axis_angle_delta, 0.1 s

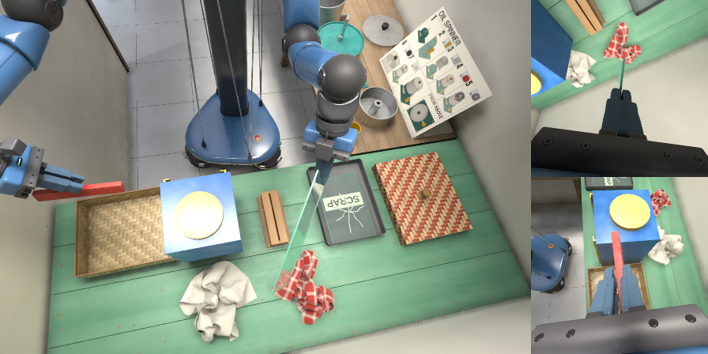R 717 -250 1187, 0 66 -75, 95 23 20, 11. L 690 290 1217, 46 3 -89, 38 90 23, 2. Base. Camera 923 143 1805, -36 4 -93, -2 100 5

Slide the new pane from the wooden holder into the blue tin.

right position: 0.0 0.0 0.0; gripper: 0.0
left position: 0.3 -1.6 1.1; rotation: -0.76 -0.02 0.65 9.2; gripper: 0.0
base: 0.0 0.0 0.0
